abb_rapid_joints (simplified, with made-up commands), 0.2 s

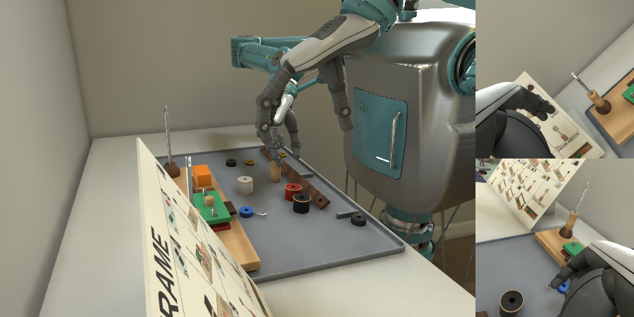R joints 101 26 -93 125 55 -59 86, 413 57 111, -19 32 -93, 87 50 0, 30, tips 15 16 125, 15 78 126, 6 44 74. L joints 130 70 -93 119 82 -82 50, 502 306 256, 0 0 -100, -100 0 0, 96, tips 15 12 123, 21 -106 124, 4 -106 125. Torso joints 211. Base. Camera 708 698 384, -26 -89 -37, -96 28 -1
T_ROB_R: MoveAbsJ [100.9,26.2,-93.0,125.0,54.8,-58.7,85.9], v10, fine, tool0;
T_ROB_R: g_MoveTo 29.8;
T_ROB_R: Set_thumb [15.1,15.9,124.5];
T_ROB_R: Set_index [15.3,77.5,125.5];
T_ROB_R: Set_middle [5.7,43.8,74.5];
T_ROB_L: MoveAbsJ [130.4,69.8,-93.0,119.3,81.6,-81.6,50.2], v10, fine, tool0;
T_ROB_L: g_MoveTo 96.0;
T_ROB_L: Set_thumb [15.2,12.0,123.1];
T_ROB_L: Set_index [21.2,-105.7,124.2];
T_ROB_L: Set_middle [4.1,-106.2,125.3];
Set_torso [211.2];
Set_base [0.0,0.0,0.0];

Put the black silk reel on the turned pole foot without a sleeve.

T_ROB_R: MoveAbsJ [96.4,19.6,-94.3,119.6,50.6,-56.1,85.5], v300, fine, tool0;
T_ROB_R: g_MoveTo 29.5;
T_ROB_R: Set_thumb [15.7,16.4,124.5];
T_ROB_R: Set_index [15.2,77.1,125.5];
T_ROB_R: Set_middle [5.7,43.8,74.6];
T_ROB_L: MoveAbsJ [130.4,69.9,-93.0,119.4,81.7,-81.6,50.2], v10, fine, tool0;
Set_base [0.0,0.2,0.0];
